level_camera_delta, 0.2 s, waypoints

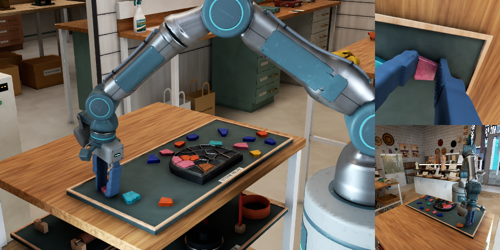R -232 609 1150, -9 99 11, -70 -14 70, 31. Base. Camera 1516, 0 35 93, 100 1 0

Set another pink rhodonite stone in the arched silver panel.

R501477501500499500488
